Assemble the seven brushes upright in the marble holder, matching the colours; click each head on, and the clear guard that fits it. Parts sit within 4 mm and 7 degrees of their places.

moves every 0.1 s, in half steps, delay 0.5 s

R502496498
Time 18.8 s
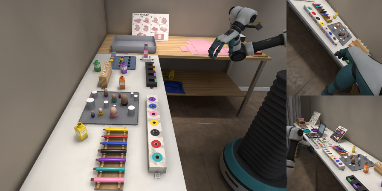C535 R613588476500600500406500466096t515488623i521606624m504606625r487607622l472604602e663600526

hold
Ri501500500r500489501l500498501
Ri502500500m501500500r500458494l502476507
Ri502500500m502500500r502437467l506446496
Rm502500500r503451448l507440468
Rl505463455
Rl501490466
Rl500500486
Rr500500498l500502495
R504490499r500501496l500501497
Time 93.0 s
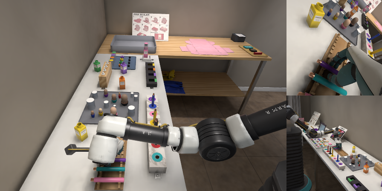C535 R472648350500600500499500600016t515531625i524562626m507562626r490540566l479539560e554595331

R502492498t501510496m499494497l501500497
R502482498r500500497
R502472498r500500497l501500497
R500464498m500495498r500500497
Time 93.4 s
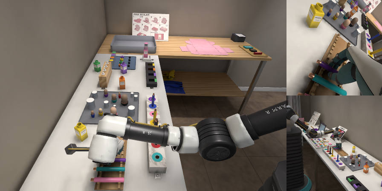C535 R472648350500600500499500600011t515534625i524560626m507560626r490540566l479539560e554595331

R503454505501502504500r500500497l500500498
R508440515504502511500r499500497l500500498
R515438533507504519500
R521442548509504530500r500501498l500501498
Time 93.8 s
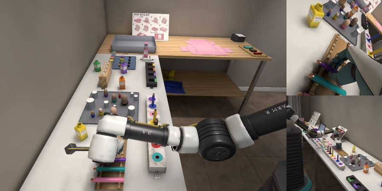C535 R472646350500600500499500600010t515534624i524559626m506559625r491540563l479539557e554595331

R526452555512506536500
R530462555514506537500
R532468556512506536500r499501499l500501499
R531472558512506536500
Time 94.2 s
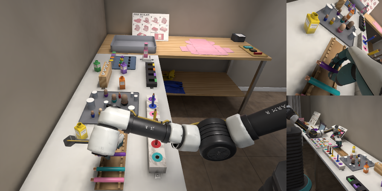C535 R472637352495600502500498600010t515534624i524559626m506559625r490540559l479539554e558598333

R533474558514506537500
R535476558514506537500m500496499r500501499l500501499
R537476559512504538500
R537474559512504538500
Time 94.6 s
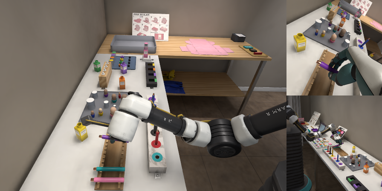C535 R477628364471595510505491599010t515534624i524559626m506559625r491541558l479540552e570605343

R539476561512504538500r500501499
R540476563512504538500
R544474568512502538500
R545474570510502538500
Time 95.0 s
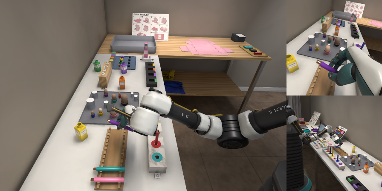C535 R482623377448583520512484598010t515534624i524559626m506559626r490542557l478541551e584608356

R545474574508500538500
R543474574506500537500
R543476576503498535500
R543480576501498531500
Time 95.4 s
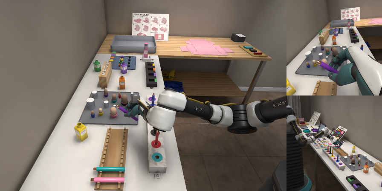C535 R489617391428564527520481596010t515534624i524559626m507560626r490543556l478542551e599603371

R541484575501498529500
R539488575500498528500
R541496575498496528500
R542506580496494528500
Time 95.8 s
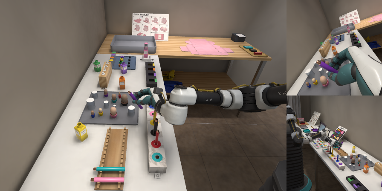C535 R497613404415544530524481595010t515534624i524559626m507560626r490543556l478542551e609593384

R545522584494494525500
R549536587490494525500
R546548578490494523500
R539554561491494519500
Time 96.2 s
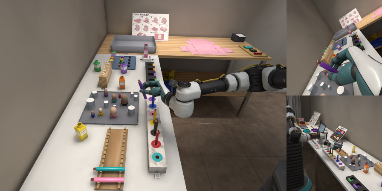C535 R504609420407525528525486596010t515534624i524559626m507560626r490543556l478542551e616577395

R528554537492496511500
R516544517495498505500
R505530505
hold
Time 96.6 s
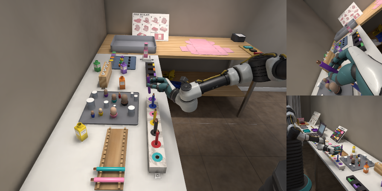C535 R514614440403507522522497598010t515534624i524559626m507560626r490543556l478542551e620571398

R500500498500500500500
hold
hold
hold
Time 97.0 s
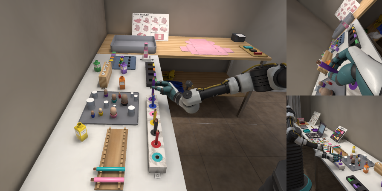C535 R519624447402500519519502598010t515534624i524559626m507560626r490543556l478542551e622579394

hold
R498496498i498493498m500495498
R497496495
hold
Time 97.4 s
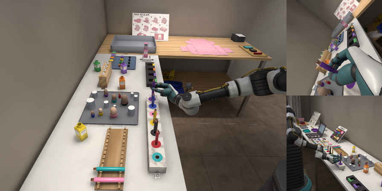C535 R519626447402500519519503598010t515534624i524559626m507560626r490543556l478542551e622581392

hold
R500496498
hold
R500498498
R498506500
R496516499
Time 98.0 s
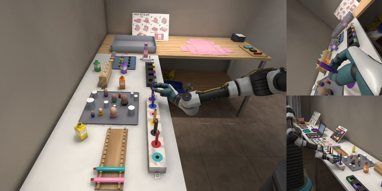C535 R519626447402500519519503598010t515534624i524558626m507559626r490543556l478542551e622581392

R498520500
R500518498
R500508498
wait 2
R500506498t502510497
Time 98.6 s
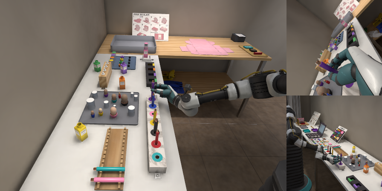C535 R518629448402500519519503598010t515534624i524558626m507559626r490543556l478542551e621585390

R500514498
R500520498
R498522498
R501522496
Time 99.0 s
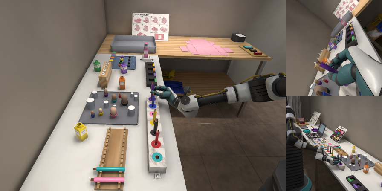C535 R518631448402500519519503598010t515534624i524558626m507559626r490543556l478542551e621587389

R501516496
R500508498
hold
hold
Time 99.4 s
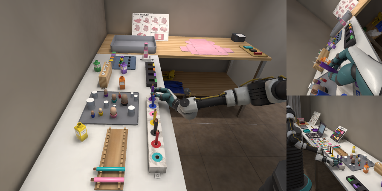C535 R518635448402500519519503598010t515534624i524558626m507559626r490543556l478542551e620591386

hold
Rt501505499i500497499m499498499
Rt499500500i500499500m500499500
Rt500498500i500502500m500502500
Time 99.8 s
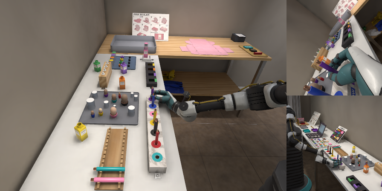C535 R518638448402500519519502598010t515534624i524558626m507559626r490543556l478542551e618594383

Rt500496500i500504500m500504500
Rt500494499i500509499m500508499r500499502l500499501
Rt500495500i500507500m500506500r500497503l501498505
Rt500498500i500504500m500503500r500498506l500499504
Rr500499504l501498504
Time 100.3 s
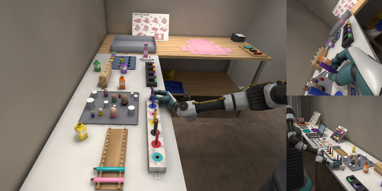C535 R518638448402500519519503598012t515533625i524559626m507559626r490543556l478542551e618594383

R507488495i500499500l501499504
R519474495r500500502l501499504
R532456493502502498500r500500502
R538438488505506497500r500500502
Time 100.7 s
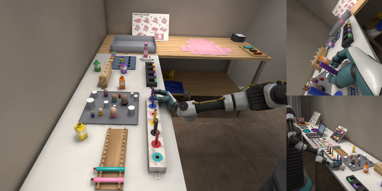C535 R518638448402500519519503598025t515527624i524567626m507567625r490540559l478540554e619594383

R525426474508510489500r500500502
R499418455509516481500r500500502
R474424437510520475500
R453440428508518473500
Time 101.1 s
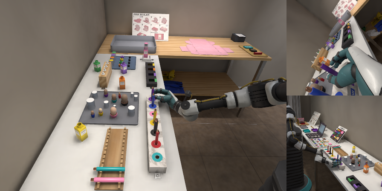C535 R522634447402501520520502598024t515527624i524566626m507567625r490540563l479539559e623588388

R443454424504512474500
R441466424502508474500
R443478424500506474500
R444484422498504473500
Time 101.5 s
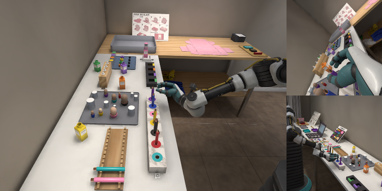C535 R524620439405511530529494595024t515527624i524566626m507567625r490540565l479539559e623569398

R444490420499502471500
R446494418497502469500
R445498414495500469500
R443502412491498466500
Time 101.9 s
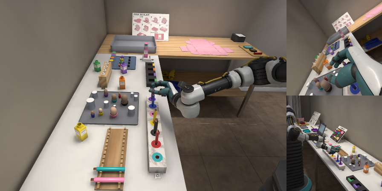C535 R513614425411527537535486593024t515527624i524566626m507567625r490540565l479539559e618575396

R444506408490496464500
R446508408488496462500
R448510409488494462500
R450512411486494463500
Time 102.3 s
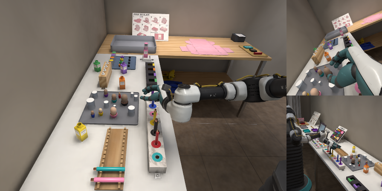C535 R502614408420546538533481593024t515527624i524566626m507567625r490540565l479539559e610592385

R453512411486492463500
R455512414486492463500
R457514416486492461500
R459514416486492461500
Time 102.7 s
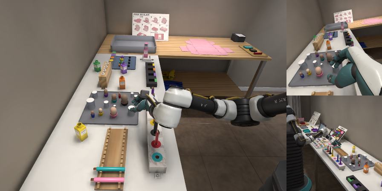C535 R492617389434569531525481595024t515527624i524566626m507567625r490540565l479539559e594605366

R462516419486492463500
R466516422485490465500
R468520422486490463500
R470524422486490463500
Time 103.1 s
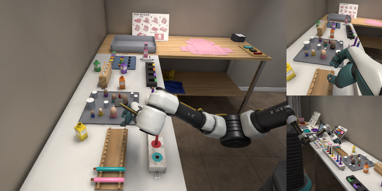C535 R483621371454586520516486598024t515527624i524566626m507567625r490540566l479539559e578608348

R475534427489490468500
R482544438490490472500
R489548456493494479500
R494542475496496489500
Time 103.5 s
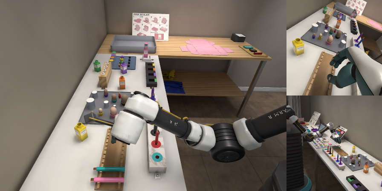C535 R476625355478597509507493600024t515527624i524566626m507567625r490540566l479539559e564603334

R500530488
R503512496
hold
R502496498500500500500
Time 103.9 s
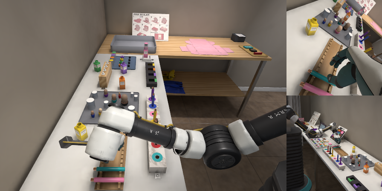C535 R472635342498600501500499600024t515527624i524566626m507567625r490540566l479539559e555596325

hold
R500498500
R500510500
R502522500
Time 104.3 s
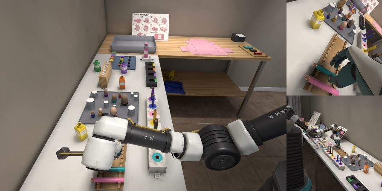C535 R472639340500600500499500600024t515527624i524566626m507567625r490540566l479539559e554595325

R502528500
R502528500500502500500
R502522498
R502516498
R502508498
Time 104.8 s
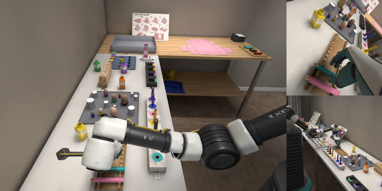C535 R472642341500600500499500600024t515527624i524566626m507567625r490540566l479539559e554595325

hold
R502496498
hold
hold
